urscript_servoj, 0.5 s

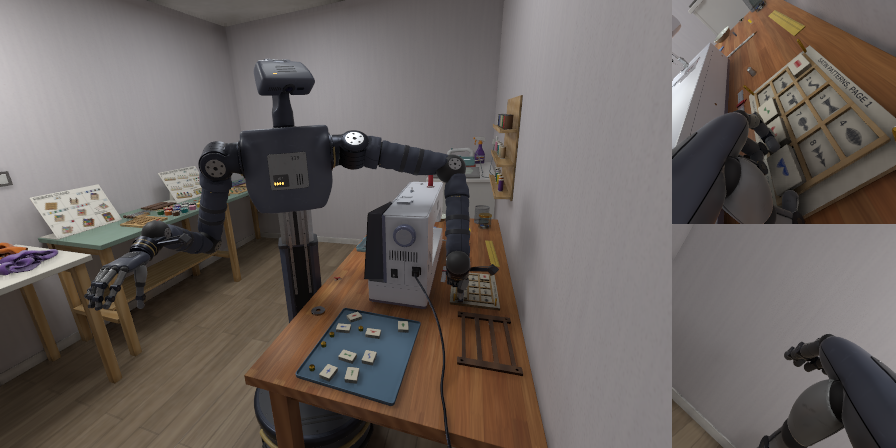R joints -20 17 28 132 23 -50 4, 449 -410 267, 52 -11 -85, 83 -17 53, 96, tips 15 -12 123, 21 106 124, 4 106 125, -13 107 122, -28 104 102. L joints 50 73 -110 85 -108 74 -3, 210 566 15, -8 5 -100, 87 -48 -10, 29, tips 15 -17 108, 16 -76 107, 6 -45 63, -10 -43 56, -22 -42 51. Torso joints 785. Base. Camera 1184 30 644, -95 10 -30, 13 99 -7
servoj([-0.3420, 0.3030, 0.4869, 2.3010, 0.4091, -0.8668, 0.0617]) # right
rq_move(0) # right
set_thumb([0.015, -0.012, 0.123]) # right
set_index([0.021, 0.106, 0.124]) # right
set_middle([0.004, 0.106, 0.125]) # right
set_ring([-0.013, 0.107, 0.122]) # right
set_little([-0.028, 0.104, 0.102]) # right
servoj([0.8742, 1.2662, -1.9213, 1.4793, -1.8824, 1.2885, -0.0582]) # left
rq_move(177) # left
set_thumb([0.015, -0.017, 0.108]) # left
set_index([0.016, -0.076, 0.107]) # left
set_middle([0.006, -0.045, 0.063]) # left
set_ring([-0.010, -0.043, 0.056]) # left
set_little([-0.022, -0.042, 0.051]) # left
set_torso([0.785])
set_base([0.000, 0.000, 0.0000])

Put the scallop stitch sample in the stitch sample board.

servoj([-0.3402, 0.3044, 0.4867, 2.2983, 0.4101, -0.8671, 0.0617]) # right
servoj([0.9609, 1.3785, -1.8658, 1.6271, -1.8867, 1.3968, -0.0690]) # left
rq_move(165) # left
set_thumb([0.015, -0.015, 0.109]) # left
set_index([0.015, -0.082, 0.109]) # left
set_middle([0.006, -0.045, 0.064]) # left
set_ring([-0.010, -0.042, 0.056]) # left
set_little([-0.022, -0.041, 0.052]) # left
